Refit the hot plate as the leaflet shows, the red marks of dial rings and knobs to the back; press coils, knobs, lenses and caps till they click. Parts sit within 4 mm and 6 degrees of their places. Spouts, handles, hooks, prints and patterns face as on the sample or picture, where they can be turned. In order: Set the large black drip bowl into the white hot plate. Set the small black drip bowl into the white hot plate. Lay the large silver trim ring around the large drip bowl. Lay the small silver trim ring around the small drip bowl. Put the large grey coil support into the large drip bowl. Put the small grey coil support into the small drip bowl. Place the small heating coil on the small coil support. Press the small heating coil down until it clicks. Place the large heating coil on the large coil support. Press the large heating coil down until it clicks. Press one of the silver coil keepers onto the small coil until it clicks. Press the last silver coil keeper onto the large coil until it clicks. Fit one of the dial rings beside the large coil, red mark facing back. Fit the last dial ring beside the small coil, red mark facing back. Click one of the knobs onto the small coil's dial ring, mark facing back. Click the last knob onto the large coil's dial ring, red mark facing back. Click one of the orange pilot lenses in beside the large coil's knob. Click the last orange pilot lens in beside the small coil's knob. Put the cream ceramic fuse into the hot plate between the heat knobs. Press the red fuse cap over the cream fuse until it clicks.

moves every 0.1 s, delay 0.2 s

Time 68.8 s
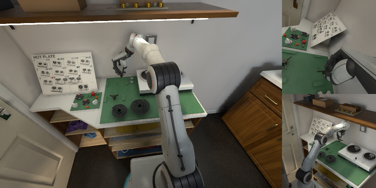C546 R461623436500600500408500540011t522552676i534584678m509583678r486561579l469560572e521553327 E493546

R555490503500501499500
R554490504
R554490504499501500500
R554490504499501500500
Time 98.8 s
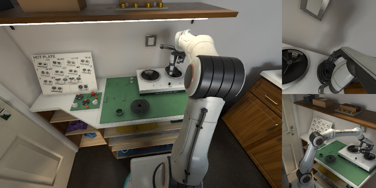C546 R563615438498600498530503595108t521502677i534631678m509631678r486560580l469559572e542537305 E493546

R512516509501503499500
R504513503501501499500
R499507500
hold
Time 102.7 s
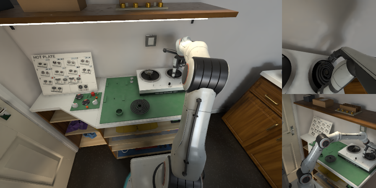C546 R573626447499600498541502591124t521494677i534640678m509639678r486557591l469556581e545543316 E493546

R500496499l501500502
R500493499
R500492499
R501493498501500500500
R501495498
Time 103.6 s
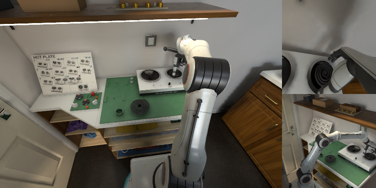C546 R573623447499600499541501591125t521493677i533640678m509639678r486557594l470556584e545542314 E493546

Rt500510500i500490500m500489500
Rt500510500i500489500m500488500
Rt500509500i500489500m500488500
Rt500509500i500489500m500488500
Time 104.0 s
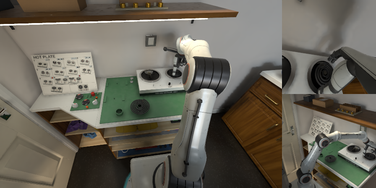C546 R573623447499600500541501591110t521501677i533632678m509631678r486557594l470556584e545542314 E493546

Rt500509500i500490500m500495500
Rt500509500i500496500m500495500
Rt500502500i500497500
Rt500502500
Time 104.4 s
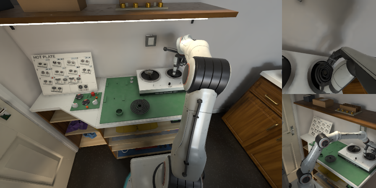C546 R573623447499600500541501591086t521512677i533619678m509620678r486557594l470556584e545542314 E493546

Rt500499500i500499500
Rt500505499i500497499m500497499r500500498l500500498
Rt500502500i501500500m500500499r500499500l500499500
Rt500504500i500498500m500498500r500500499l500500499
Rt500499500i500502500m500502500r500500501l500500501
Ri500501500
Rm500502500
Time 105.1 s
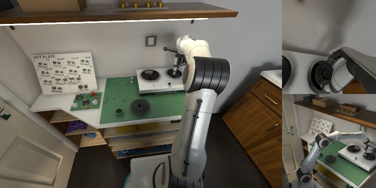C546 R573623447499600500541501591077t521517677i534616678m509616678r486557593l470555584e545542314 E493546

hold
hold
R500502499
R500504499
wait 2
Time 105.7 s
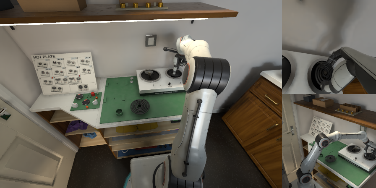C546 R573624447499600499541501591080t521516677i534617678m509617678r486557594l469555584e545542314 E493546

R500499499
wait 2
R500502499
R500505499
R500506499
R500509499
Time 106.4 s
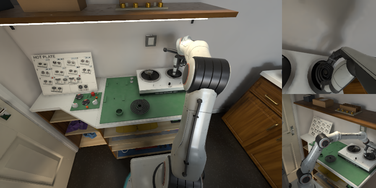C546 R573625447499600500541501591080t521516677i534617678m509617678r486557594l469555584e545543315 E493546

R500511499
R500514498m500500501
hold
R499514498m500501501
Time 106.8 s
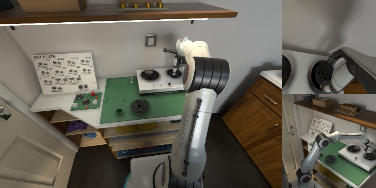C546 R573625448499600500541500591080t521515676i534616678m509617677r486557594l469555584e545543315 E493546

hold
Rt501502500i500502500
R500515498
R500517498
R500520498
R500521498499500500500
R500522498t501503501m500502502
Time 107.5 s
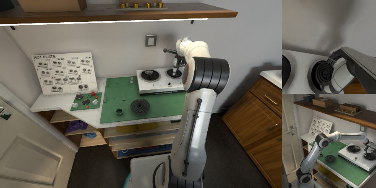C546 R573625448500600501541500591080t521515676i534616678m509617677r486557594l469555584e545543316 E493546

Ri500503501
R499523498
hold
R500524498t501504501
hold
Ri501503499m500503501
R500502501500500500500
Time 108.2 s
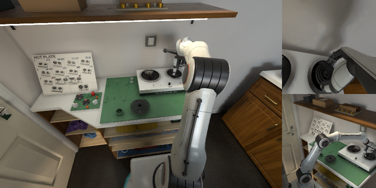C546 R573625448500600501541500591080t521515677i533617679m509617678r486557594l469555584e545543316 E493546

R500506500t501504500
R499510498t500501499i500499500
R499506496500500500500t500500499i499498500
R499501497t500498500m501501501
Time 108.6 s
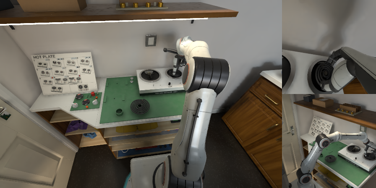C546 R573625448499600500540500591079t522518677i534620678m509618678r486557594l469555584e545543315 E493546

R500496498t499497500
R500492498i500499500
R500490499m500499500
R500490499m500498499
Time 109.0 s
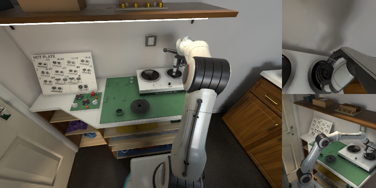C546 R573625447500600500540500591081t522516677i533618678m509619679r486557594l469555584e545542314 E493546

hold
hold
hold
hold
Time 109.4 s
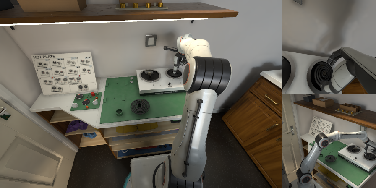C546 R573622447499600500540500591080t521516677i533617678m509618678r486557594l469555584e545542314 E493546

Rt500498501i500504500m499501500
Rt500482501i500522496m499512498r499500508l501500502
Rt500457493i499546485m499531493r497515540l501501524
Rt502443479i497554476m498551481r495563563l495531558
Rt503453474i497543475m497553473r494616541l488591552
Rt498475481r497611505l484619505
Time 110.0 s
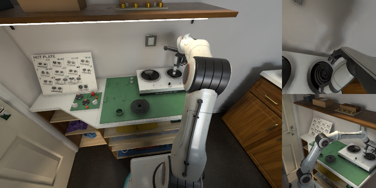C546 R573622447499600500540500591103t521504678i533632676m509625677r486557599l470555586e545542314 E493546

Rt498492491r502566483l490588473
Rt498497495i499502497m500504496l498536472
Rl501509489
R499495498t500499498
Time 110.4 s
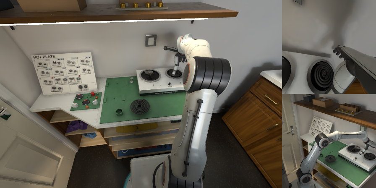C546 R573622447499600500540500591136t522449652i530683649m506683650r480676649l456662635e545542314 E493546

R499487498
R494481493500502500500t500506504i500495506m500495506r500495506l502494508
R485481484500504500500t500510509i500489512m500489512r500489512l504490513
R475489473500506499500t500512512i500489512m500489512r500488512l504489512
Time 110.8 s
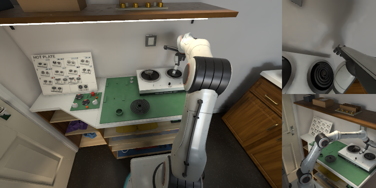C546 R573620447499600500541500591136t521448649i530684647m506685648r482686643l456679616e544542313 E493546

R468499465500507499500t500512510i500488511m500488511r500487512l502489511
R463506460499508500500t501511507i500488510m500488510r500488510l501492508
R462508459499508500500t501509505i500487510m500488510r500488510l501492508
R462508459499508500500i500488509m500488509r500488508l501490508
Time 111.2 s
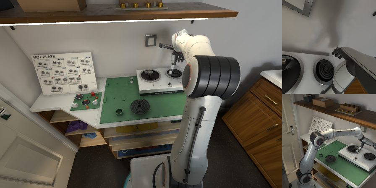C546 R565615439500600501547500588136t521459660i529674659m506674660r482674655l459668629e539536303 E493546

R463508460498508500500t500503502i500495504m500495504r500495504l500495504
R463508460498508501500t499502502i501495503m500495503r500496502l500496503
R462509459498509501500t500503502m500498501
R462509459498509500500t500504503i500498501r500498501
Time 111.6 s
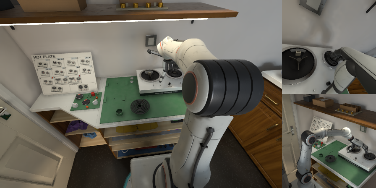C546 R547618420500600501559499581136t522470667i529658672m506658673r483658668l460656640e534530288 E493546

R462509459498508500500t500501499i500498501m500498500
R462508459499508501500t500501500i499500500m500499500
R463508460499508501500t500504501i500499500
R463509460498508501500t500510504i500496501m500498501
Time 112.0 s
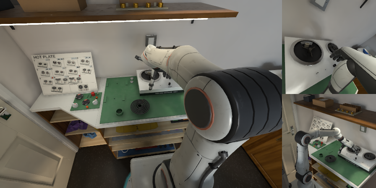C546 R533622405501600501568499573136t521474670i530656673m506656674r483657668l460654641e532528277 E493546

R463509460497508501500t500514505i500494502m500496501
R463509460498508501500t500512504i500494502
R463509460498508501500t500494499i500504499m500503499
R466511463498508501500
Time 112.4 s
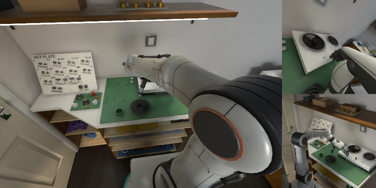C546 R514625385501600502578498562136t522483673i530651674m506653675r483657669l460654641e533528271 E493546

R473515470498506501500
R483518481498504501500
R492518491
R498513497
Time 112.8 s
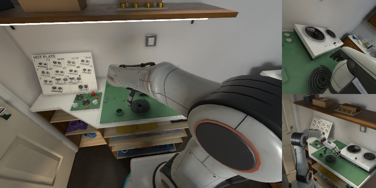C546 R500630370501600502585498553136t521478672i530655673m506656674r483657669l460654641e532528271 E493546

hold
hold
hold
hold
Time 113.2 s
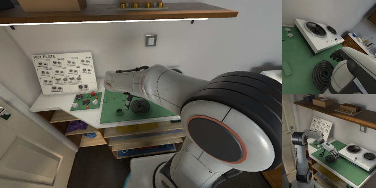C546 R498636368501600501586499551136t521478672i530655673m506656674r483657669l460654641e530528273 E493546

hold
R502500500
hold
hold
hold
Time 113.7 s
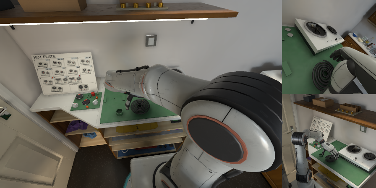C546 R498635368500600500586500552136t521478672i530655673m506656674r483657669l460654641e530528273 E493546

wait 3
R500504500499500500500
R500509500499499500500
R500511500
R501511500
R501510500
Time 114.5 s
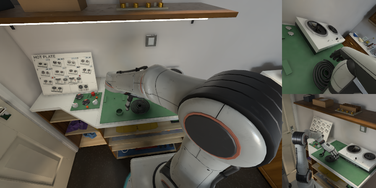C546 R498638368501600499585500552136t521478672i530655673m506656674r483657669l460654641e529528274 E493546

R501508499
R501504499
hold
R501500500
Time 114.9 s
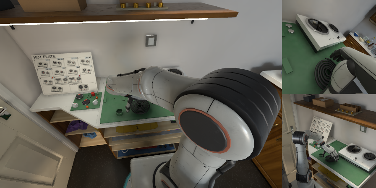C546 R498642368500600499585500552136t521478672i530655673m506656674r483657669l460654641e528528275 E493546

Rt500503502i500497502m500498502r500498502l500498502
Rt500508504i500492504m500492504r500492504l500492505
Rt500512505i500488505m500488504r500488503l500489507
Rt500513503i500488503m500487502r500487502l500489506
Rt500511501i500497500m500489500r500489501l500490505
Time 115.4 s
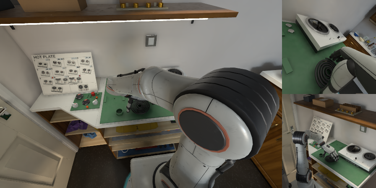C546 R498642368500600499585500552136t521482674i530650676m506651677r483652672l461647646e528528276 E493546

Rt500502501i500496501m499500500r500496500l500498501
Rt500510504i500493503m500499501
Rt500518504i500489503m500497501
Rt500520505i500488503m500495501
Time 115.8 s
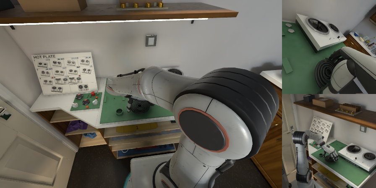C546 R498643368500600499585500552136t522485675i530646677m506645677r483639673l461637651e528528276 E493546

Rt500521504i500485502m500492500r500498500l500501500
Rr500497500l500499500
Rl500499500
Rt501522506i499488502m500494501
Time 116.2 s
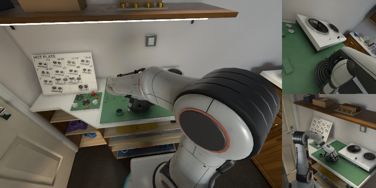C546 R498642368500600499585500552136t521486675i530644678m506645678r483639672l461639650e528528275 E493546

R501499499
R501493500r500497501
R501484500
R501472501
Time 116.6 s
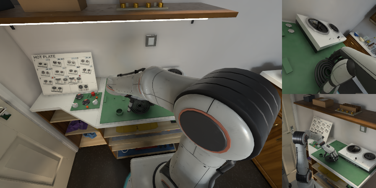C546 R498642368500600499585500552136t522487675i530645677m506646678r483638672l461638650e528528275 E493546

R502464502
R503460507500498500500
R505461515500497500500
R509467527500494500500
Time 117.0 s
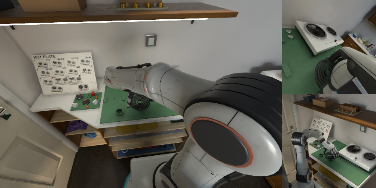C546 R498630369500600500585500553136t522487676i529645677m506645678r482637673l461638650e531528272 E493546

R512476538500492500500
R514487546500491500500t498521504i500486503r500499500
R515494549500490500500
R516497550501490500500
